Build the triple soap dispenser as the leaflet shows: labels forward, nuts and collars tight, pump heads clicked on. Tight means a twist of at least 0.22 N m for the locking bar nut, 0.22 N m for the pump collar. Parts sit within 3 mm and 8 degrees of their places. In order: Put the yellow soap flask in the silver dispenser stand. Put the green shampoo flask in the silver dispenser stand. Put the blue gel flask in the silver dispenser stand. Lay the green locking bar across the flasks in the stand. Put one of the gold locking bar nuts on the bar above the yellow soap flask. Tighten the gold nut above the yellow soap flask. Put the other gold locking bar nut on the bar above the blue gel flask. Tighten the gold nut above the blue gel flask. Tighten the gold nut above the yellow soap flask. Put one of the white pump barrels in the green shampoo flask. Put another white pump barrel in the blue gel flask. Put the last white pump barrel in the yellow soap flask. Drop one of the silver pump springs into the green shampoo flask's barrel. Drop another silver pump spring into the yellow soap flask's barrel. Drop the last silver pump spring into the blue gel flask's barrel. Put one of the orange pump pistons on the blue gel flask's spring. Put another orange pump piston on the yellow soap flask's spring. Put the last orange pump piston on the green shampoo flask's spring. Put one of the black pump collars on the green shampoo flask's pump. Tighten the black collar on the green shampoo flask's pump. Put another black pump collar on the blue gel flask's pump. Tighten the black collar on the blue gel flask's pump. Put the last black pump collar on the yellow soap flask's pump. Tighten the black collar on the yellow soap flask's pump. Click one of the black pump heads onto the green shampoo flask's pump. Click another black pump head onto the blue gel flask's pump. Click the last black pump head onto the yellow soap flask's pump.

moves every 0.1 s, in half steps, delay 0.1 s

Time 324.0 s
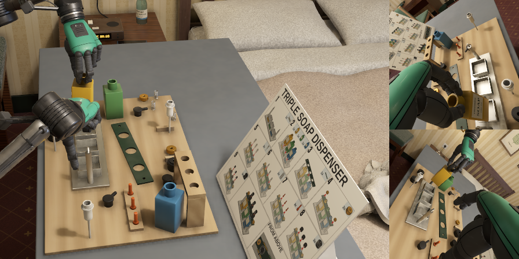C535 R447667477508596527496473596096t515488623i523606624m506606625r490540566l479539560e387664398 L434678558500600499447501585016t515471624i523443625m506436625r490457556l478458551e364662629

L498542499
L498528499
L500514500
hold
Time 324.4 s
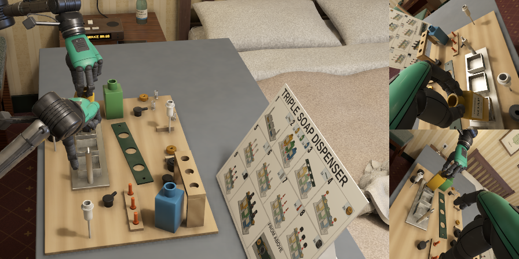C535 R447667477508596527496473596096t515488623i523606624m506606625r490540566l479539560e387664398 L434686558500600499447501585016t515471624i523443625m506436625r490457556l478458551e362666630

L500498500
hold
hold
hold
L498496499499494497500
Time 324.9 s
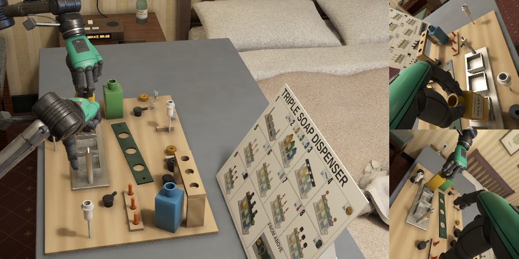C535 R447667477508596527496473596096t515488623i523606624m506606625r490540566l479539560e387664398 L434686558500600498447501585016t515471624i523443625m506436625r490457556l478458551e362666630

L496496498500488496500
L496498498501484494500
L497500496503482495500
L497502496502482496500
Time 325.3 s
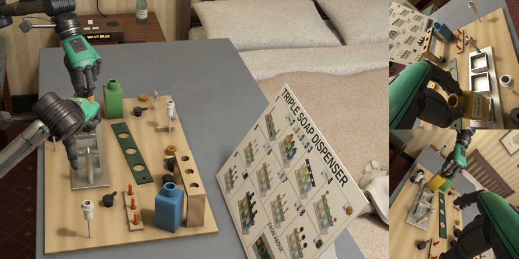C535 R447667477508596527496473596096t515488623i523606624m506606625r490540566l479539560e387664398 L434686557503600499440503580016t515471624i523443625m506436625r490457556l478458551e360666631

L497504496500486496500
hold
L498500499501498498500
hold
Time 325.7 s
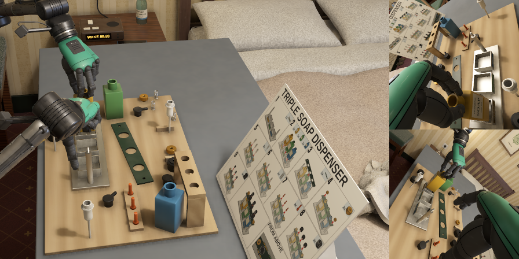C535 R447667477508596527496473596096t515488623i523606624m506606625r490540566l479539560e387664398 L434687557506600499434504575016t515471624i523443625m506436625r490457556l478458551e359666632

hold
L500500500
L500504500502498501500
L499508497502496501500
L499510497503498499500i499505499
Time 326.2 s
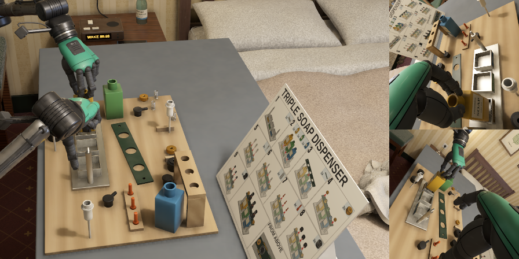C535 R447667477508596527496473596096t515488623i523606624m506606625r490540566l479539560e387664398 L434687557505600501433503574016t515471624i523443625m506436625r490457556l478458551e359665632

L498510499
L500510500
L500510500
L500498500
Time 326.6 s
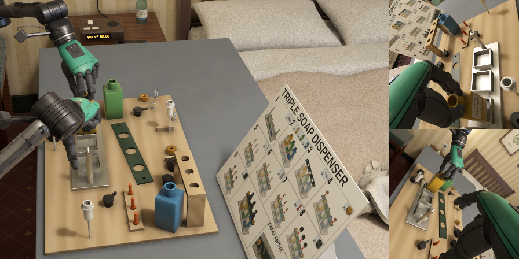C535 R447667477508596527496473596096t515488623i523606624m506606625r490540566l479539560e387664398 L434689556506600502432503574016t516471624i523444625m506436624r490457556l478458551e359666632

L499496502
hold
hold
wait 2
L500492500
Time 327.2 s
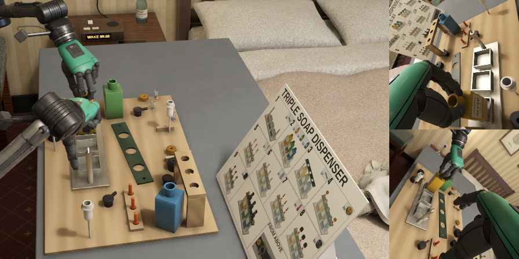C535 R447667477508596527496473596096t515488623i523606624m506606625r490540566l479539560e387664398 L434689557506600502432503574016t516471624i523444625m506436624r490457556l478458551e359666632

L500486500
hold
hold
Lt499485495m500508497
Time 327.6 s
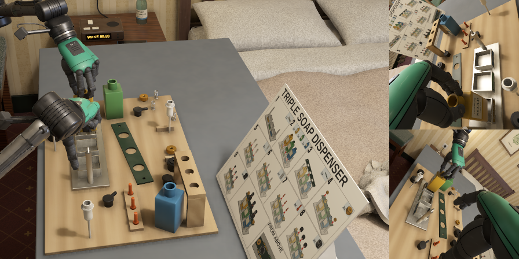C535 R447667477508596527496473596096t515488623i523606624m506606625r490540566l479539560e387664398 L434687557506600502432503574016t516471624i523444625m506436624r490457556l478458551e359666632

hold
L500498500
hold
hold
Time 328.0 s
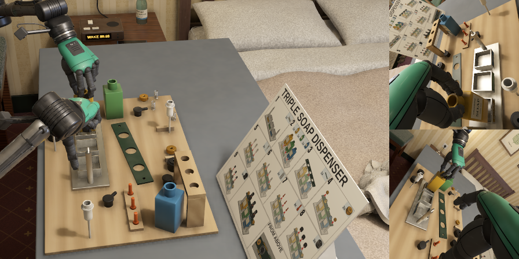C535 R447667477508596527496473596096t515488623i523606624m506606625r490540566l479539560e387664398 L434687557506600502432503574016t514471624i523444625m506436625r490457556l478458551e359666632

L501498498
hold
hold
Lt502485496i499505498
hold
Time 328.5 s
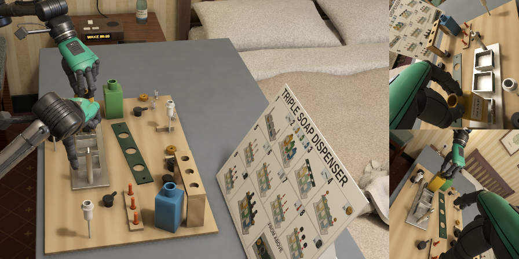C535 R447667477508596527496473596096t515488623i523606624m506606625r490540566l479539560e387664398 L434687556506600502432503574016t514471624i523444625m506436625r490457556l478458551e359665632

L497500501497496501500
L497504501495492502500
L499508502495494502500
L499510502
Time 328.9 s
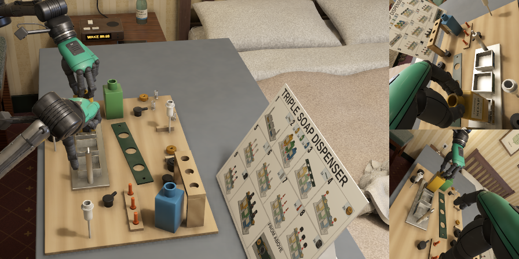C535 R447667477508596527496473596096t515488623i523606624m506606625r490540566l479539560e387664398 L434687556505600500430504572016t515471624i523444625m506436625r490457556l478458551e359666632

L500512500
L498510499
L500510500
L500510500500498500500
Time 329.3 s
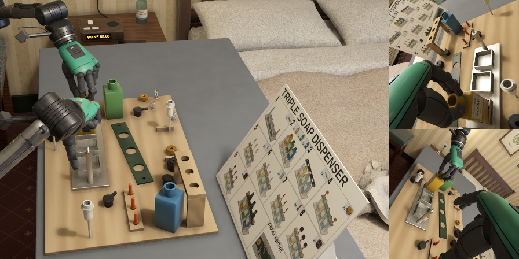C535 R447667477508596527496473596096t515488623i523606624m506606625r490540566l479539560e387664398 L434690556505600499430504571016t515471624i523444625m506436625r490457556l478458551e358667632

L500510500
L498508499
L500508500
L500510500
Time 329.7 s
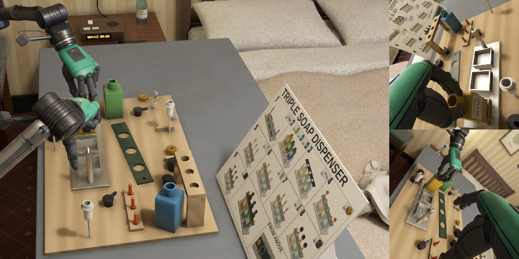C535 R447667477508596527496473596096t515488623i523606624m506606625r490540566l479539560e387664398 L434692556505600499429504570016t515471624i523444625m506436625r490457556l478458551e357668633

L500510500
L498510499
L498506499
hold
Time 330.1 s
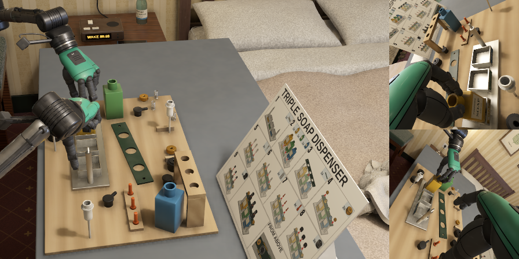C535 R447667477508596527496473596096t515488623i523606624m506606625r490540566l479539560e387664398 L434694556505600499429504570016t515471624i523444625m506436625r490457556l478458551e357668633

L500500500
hold
hold
hold
hold
L500502500
hold
L500500500
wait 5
Lt501486496
Lt501493498i500502499m500504498
Lt500501500i500499500m500500501
Lm500499500
Lt500501500i500498500m500498500
Lt500502500i500498500m500498499
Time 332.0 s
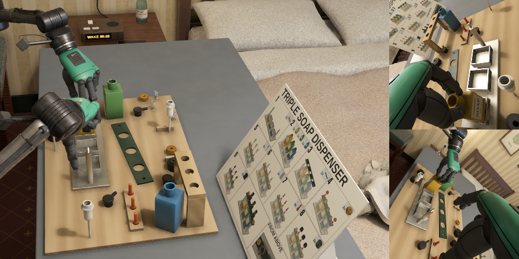C535 R447667477508596527496473596096t515488623i523606624m506606625r490540566l479539560e387664398 L434695556505600499429504570019t515473624i523442625m506434625r490457556l478458551e357669633

Lt500503500i500496500m500497500
Lt500505500i500490500m500495500r500500503l500500502
Lt500503500i500490500m500497500r500500504l501502505
Lt500501500m500499500r500501504l501503504
Lr500502506l501502504
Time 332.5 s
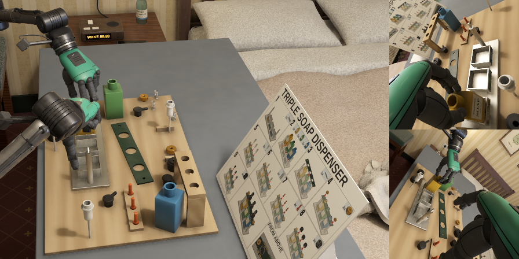C535 R447667477508596527496473596096t515488623i523606624m506606625r490540566l479539560e387664398 L434695556505600499429504570030t515477624i523433625m506429625r490457559l478459553e357669633

Lr500503504l500500503
Lr500502503l500500503
Lr500500502
Lr500500502
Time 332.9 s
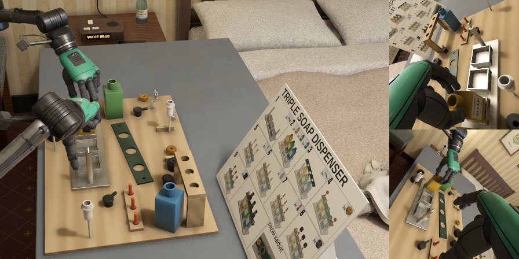C535 R447667477508596527496473596096t515488623i523606624m506606625r490540566l479539560e387664398 L434695556505600499429504570031t515477624i523430625m506430625r490460565l478461559e357669633

Lt500501500i500498500m500498500l500500501
L499494502t500504500i500496500m500496500
L501486503
L506478514500502500500
L513476527499502502500
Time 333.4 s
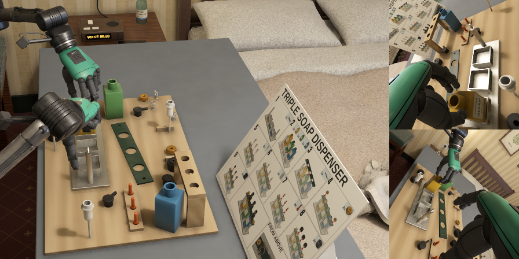C535 R447667477508596527496473596096t515488623i523606624m506606625r490540566l479539560e387664398 L434693557505600499429504571038t515480624i523427625m506426625r490460566l478461559e357668633

L523478548
L531482566501502503500
L539488581500504504500
L543494587500504504500
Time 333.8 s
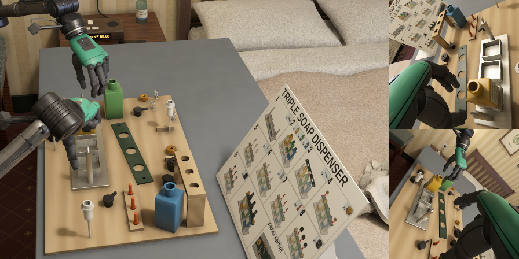C535 R447667477508596527496473596096t515488623i523606624m506606625r490540566l479539560e387664398 L439689568503600499430503572039t515481624i523426625m506426625r490460566l478461559e356667633

L540500584500504504500
L537500573501504503500
L528500555
L517500538500502500500
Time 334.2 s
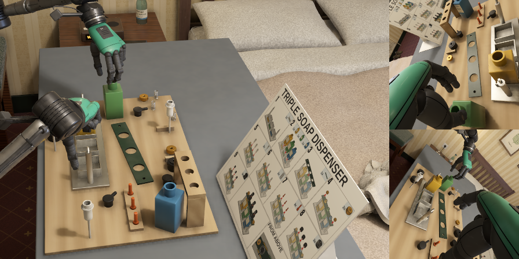C535 R447667477508596527496473596096t515488623i523606624m506606625r490540566l479539560e387664398 L448689585500600498432501574039t515481624i523426625m506426625r490460566l478461559e358668632

L508500520
L503500508
hold
L500498500
hold
L500504500t500498500m500501500
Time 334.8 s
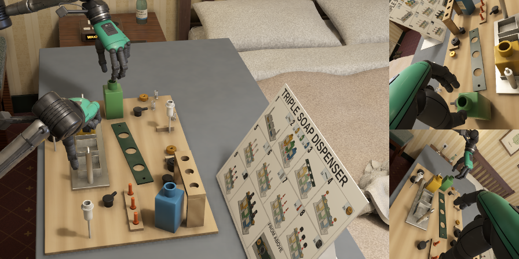C535 R447667477508596527496473596096t515488623i523606624m506606625r490540566l479539560e387664398 L450689589500600498433501574039t515481624i523426625m506426625r490460566l478461559e359668632

L501514498502500501500t501492499i500503499m500503499r500500498l501500499
L501524498t500497500i500501500m500501500r500499500l501500500e495502502
L501532498t501492499i500504500m500503500r500500498l501500499e491504504
L500530500t500503501i500499501m500500501r500500501l500500501
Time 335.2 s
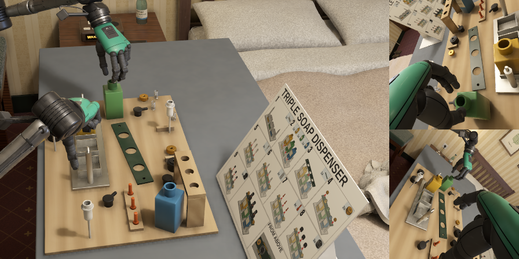C535 R447667477508596527496473596096t515488623i523606624m506606625r490540566l479539560e387664398 L450692588499600499433500574032t515476624i523428625m506428624r490460565l479461559e359668632

L500522500
L500510500
Lm500499500
Lt500501500
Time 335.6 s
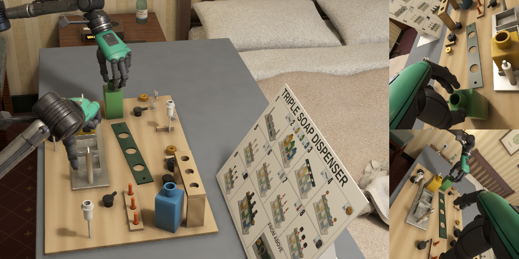C535 R447667477508596527496473596096t515488623i523606624m506606625r490540566l479539560e387664398 L450696588500600499433501574035t515478624i523427625m506428625r490460566l479461560e358669632

Lt500499500i500501500m500501500
Lt500495500i500505500m500505500
hold
Lt500495500i500505500m500505500
Lt500496500i500505500m500505500
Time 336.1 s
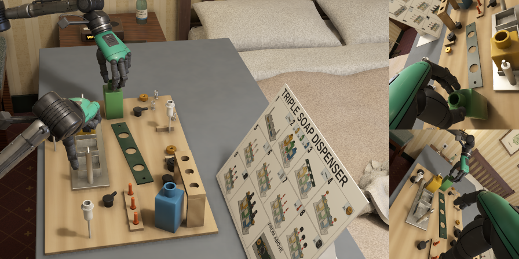C535 R447667477508596527496473596096t515488623i523606624m506606625r490540566l479539560e387664398 L450697588499600499433501574028t515475624i523431626m506431625r490460566l479461560e358669632

Lt500496500i500505500m500505500
Lt499500500i500506500m500501500
Li500506500
Li500506500
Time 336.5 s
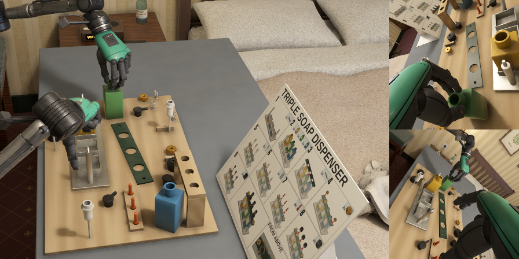C535 R447667477508596527496473596096t515488623i523606624m506606625r490540566l479539560e387664398 L450696588500600499433501574021t515472625i523437626m506435626r490460566l479461560e358669632

Lt501493499i500502499m500504499
Lt502486497i499503498m500506498r500500497l500500498
Lt501487497i499502498l501500497
Lt501488497i499504499m500506498r500500497
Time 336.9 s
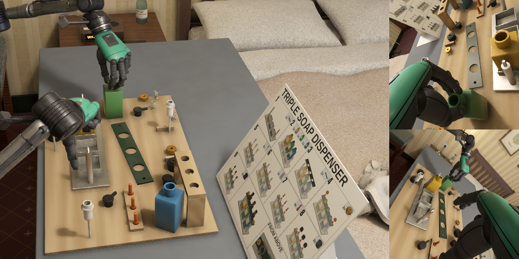C535 R447667477508596527496473596096t515488623i523606624m506606625r490540566l479539560e387664398 L450697588499600499433501574019t515471625i524440625m506435626r490460565l479461559e358669632

Li499505498m500507497r500500497l501500497
Lr500500497
Lt500488496r500500497l500500498
Lr500500497l500500498
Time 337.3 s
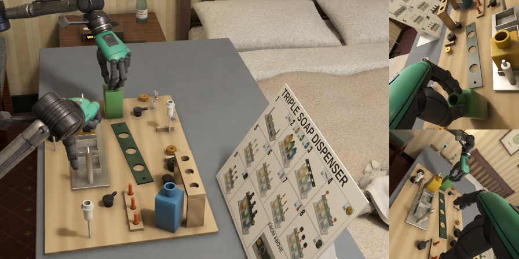C535 R447667477508596527496473596096t515488623i523606624m506606625r490540566l479539560e387664398 L450697588499600499433501574018t516471625i523440625m507435625r490460561l479460555e358669632

hold
L500492500t501487497r500499498l500499498
L500482500t501486496m499508497l500499498
L499466497501496498500r499499498
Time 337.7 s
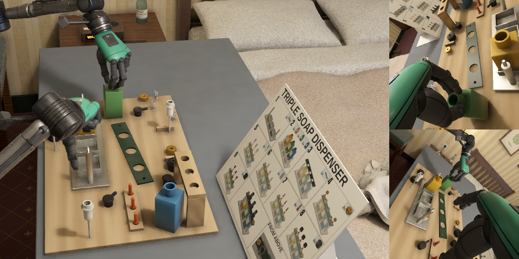C535 R447667477508596527496473596096t515488623i523606624m506606625r490540566l479539560e387664398 L450696588499600499433500574018t515471624i523440625m507435625r491460558l479460553e358669632

L497450492501492498500r499499499l500499499
L494434481500484500500t501486496l500499499
L491422469499474502500i499505499r500498499
L492416455500462500500t501485496m500509497
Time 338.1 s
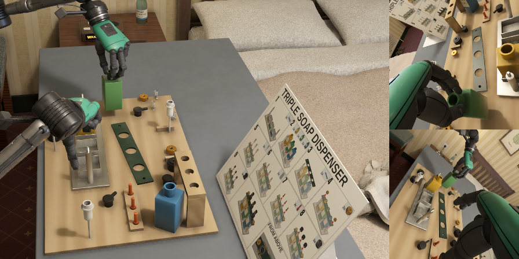C535 R447667477508596527496473596096t515488623i523606624m506606625r490540566l479539560e387664398 L449687587500600499428501570017t515470624i523440625m506435625r490459557l478459551e359666632

L489416443500452500500t501484495i499506498
L486418436500444500500i499507498e518452487
L485420434500440500500t501484495m500510496e527444478
L484430431500440500500
